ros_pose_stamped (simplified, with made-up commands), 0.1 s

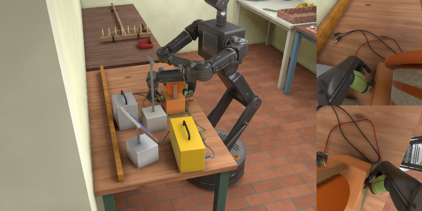R 364 117 877, 62 59 -51, -12 -58 -81, 0, tips 16 41 123, 17 51 124, 7 45 63, -10 43 56, -22 42 51. L 508 76 884, -49 23 -84, -32 85 42, 13, tips 11 -28 124, 15 -68 125, 6 -44 75, -10 -40 66, -21 -39 60. Base. Camera 1250 1574 1891, -37 -76 -53, -89 45 -3
right_pose: {position: {x: 0.3641, y: 0.1171, z: 0.8766}, orientation: {x: -0.846, y: 0.203, z: -0.268, w: 0.413}}
right_gripper: {position: 0.0000}
right_thumb: {thumb_x: 0.0162, thumb_y: 0.0407, thumb_z: 0.1233}
right_index: {index_x: 0.0172, index_y: 0.0508, index_z: 0.1237}
right_middle: {middle_x: 0.0067, middle_y: 0.0446, middle_z: 0.0634}
right_ring: {ring_x: -0.0100, ring_y: 0.0429, ring_z: 0.0561}
right_little: {little_x: -0.0216, little_y: 0.0419, little_z: 0.0511}
left_pose: {position: {x: 0.5077, y: 0.0761, z: 0.8841}, orientation: {x: 0.211, y: -0.936, z: -0.172, w: 0.225}}
left_gripper: {position: 0.0129}
left_thumb: {thumb_x: 0.0109, thumb_y: -0.0281, thumb_z: 0.1237}
left_index: {index_x: 0.0148, index_y: -0.0681, index_z: 0.1251}
left_middle: {middle_x: 0.0062, middle_y: -0.0438, middle_z: 0.0746}
left_ring: {ring_x: -0.0100, ring_y: -0.0402, ring_z: 0.0661}
left_little: {little_x: -0.0208, little_y: -0.0387, little_z: 0.0598}
base: {forward: 0.0000, left: 0.0000, turn_left: 0.000}

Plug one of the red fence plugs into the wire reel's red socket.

right_pose: {position: {x: 0.3650, y: 0.1172, z: 0.8756}, orientation: {x: -0.846, y: 0.204, z: -0.269, w: 0.412}}
right_thumb: {thumb_x: 0.0163, thumb_y: 0.0458, thumb_z: 0.1213}
right_index: {index_x: 0.0177, index_y: 0.0478, index_z: 0.1227}
right_middle: {middle_x: 0.0067, middle_y: 0.0442, middle_z: 0.0679}
right_ring: {ring_x: -0.0100, ring_y: 0.0419, ring_z: 0.0605}
right_little: {little_x: -0.0212, little_y: 0.0403, little_z: 0.0546}
left_pose: {position: {x: 0.5055, y: 0.0766, z: 0.8827}, orientation: {x: 0.212, y: -0.935, z: -0.172, w: 0.227}}
left_gripper: {position: 0.0199}
left_thumb: {thumb_x: 0.0194, thumb_y: -0.0211, thumb_z: 0.1251}
left_index: {index_x: 0.0146, index_y: -0.0684, index_z: 0.1250}
left_middle: {middle_x: 0.0061, middle_y: -0.0430, middle_z: 0.0745}
left_ring: {ring_x: -0.0100, ring_y: -0.0402, ring_z: 0.0668}
left_little: {little_x: -0.0206, little_y: -0.0393, little_z: 0.0592}
